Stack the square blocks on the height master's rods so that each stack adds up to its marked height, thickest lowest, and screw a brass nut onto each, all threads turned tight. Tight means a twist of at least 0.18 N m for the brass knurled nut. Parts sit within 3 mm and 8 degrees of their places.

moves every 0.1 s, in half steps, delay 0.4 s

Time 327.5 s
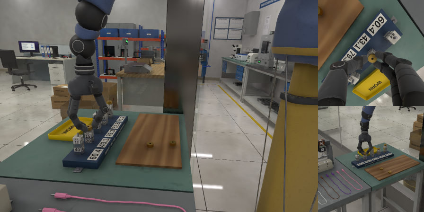C518 R439568411500600500418500443017t500480676i515521678m485517678e497383411

Ri500500501
R502496498500494500500i500498500
R502494500500470500500
R502494502500440500500
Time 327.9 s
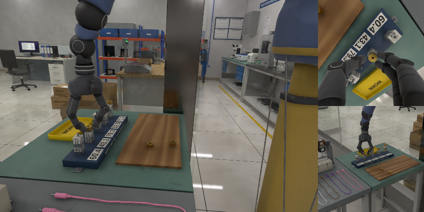C518 R439568412500600500418500443026t500475676i515525678m485523678e497383411

R502496502500416500500
R500496500500402500500
R500496498500396500500
R498496500500394502500
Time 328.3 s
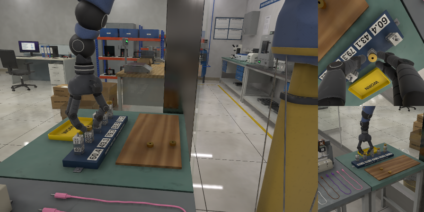C518 R439568411500600500428500431027t500475676i515524678m485524678e497383410

R498498500500394502500
R500498500500394500500
R500498498500394500500
R500496498500396500500e498526458
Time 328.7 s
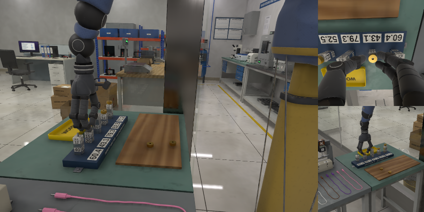C518 R438568411500600500503500400027t500474676i515524678m485524678e497384400

R500496498500396502500
R500496498500394502500
R500496498500394500500
R502496498500398500500
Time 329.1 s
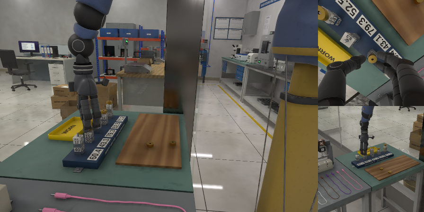C518 R438568411500600500566500425027t500474676i515524678m485524678e497386393

R502498498500400500500
R504498500500400500500
R504498498500400500500
R504498498500398502500
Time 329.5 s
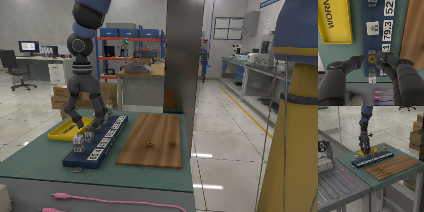C518 R437568411500600500600500494027t500474676i515524678m485524678e498388385

R504496500500398502500
R506496501500400500500
R506496501500400500500
R506498502500400500500
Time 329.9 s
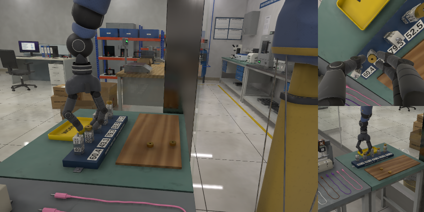C518 R438568410500600500577500564027t500474676i515524678m485524678e498390379

R504498502500398500500
R504496502500398500500
R506496502500400500500
R506496504500400500500
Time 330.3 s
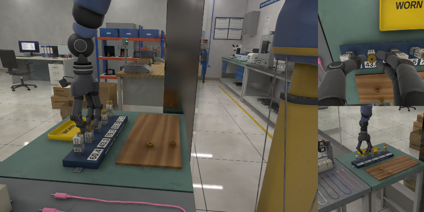C518 R438568410500600500512500599027t500474676i515524678m485524678e499393373

R504498504500400500500
R504498504500404500500
R504498502500416500500
R502496504500436500500t500504500i500495500m500495500
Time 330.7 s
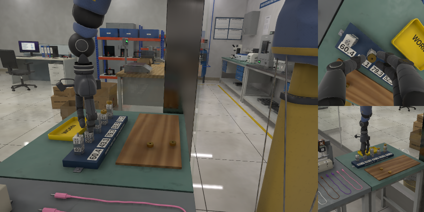C518 R439568410500600500441500580027t500474676i515524678m485524678e500396368

R502496502498466500500
Rt500504500i500495500m500494500
Rt500504500i500495500m500494500
Rt500504500i500495500m500494500
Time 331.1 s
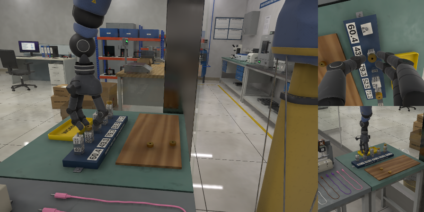C518 R439568411500600500404500526027t500475676i515524678m485524678e500399363

Rt500504501i500499500m500498500
Rt500502499i500497499m500497499
Rt500507497i500493497m500493497
Rt500512494i500489495m500489495
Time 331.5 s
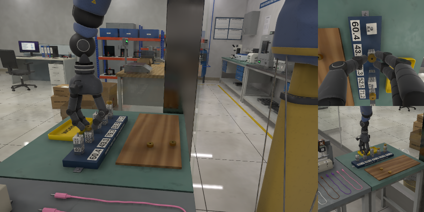C518 R439568411500600500402500517016t500480676i515519678m485517679e500400363

Ri500489496
R504498500500508500500t500512495i500489496m500489496e496514506
R502496500500532500500e495510510
R502496500500560500500
R502498500500582500500
R500498500500596500500
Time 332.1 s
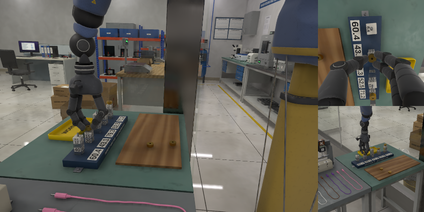C518 R439568411500600500402500518012t500482676i515517678m485515678e500400363

R500496500500600500500
R500496500500600500500
R498498500500602500500
R498498500500602500500
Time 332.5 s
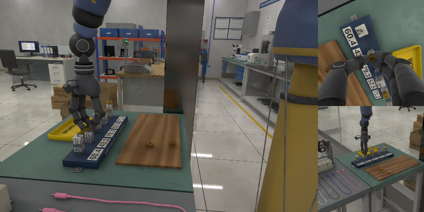C518 R439568411500600500416500555011t500482676i515517677m485515678e500398365

R498496502500600500500
R498496502500600500500
R498498502500602502500e492504525
R498498504500602502500
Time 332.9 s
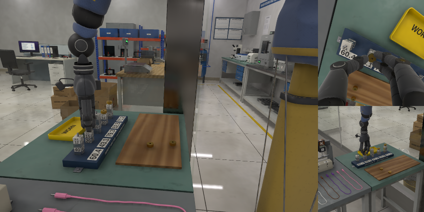C518 R439568410500600500477500597011t500482676i515516677m485515678e499395370

R498496504500600500500
R498496504500600500500
R499498506500602500500
R499498506500602500500
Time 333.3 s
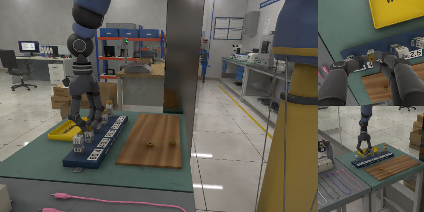C518 R438568410500600500550500587011t500482676i515516677m485515678e499392376

R499496506500600500500
R501496506500602500500
R501498506500606500500
R501498506500606500500
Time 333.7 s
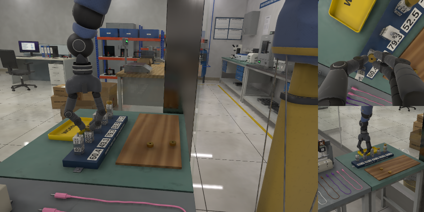C518 R438568410500600500596500529011t500482676i515516677m485515678e498389382

R503496506500606500500
R503496506500606500500
R503496506500606500500e493510530
R505496506500606500500
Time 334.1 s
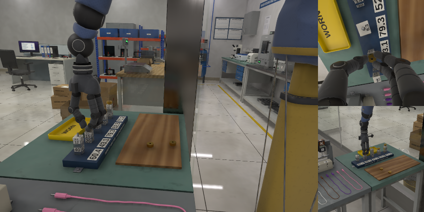C518 R438568411500600499589499454011t500482676i515517677m485515678e497387389

R505496506500606498500
R506496504500606498500
R506496504500606500500
R506496504500600500500
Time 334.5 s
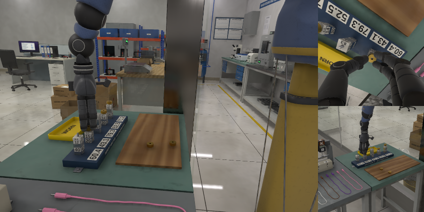C518 R438568411500600499520499402011t500482676i515517677m485515678e497384398

R506496504500584500500
R504496504500562500500
R504496504502532500500
hold
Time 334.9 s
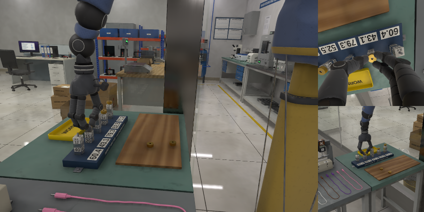C518 R439568411500600499452499412011t500483675i515517678m485515678e497383405

hold
R504496504500498500500t500509497i500490497m500491497
Rt500504499i500496499m500496499
Rt500499500i500501500m500501500
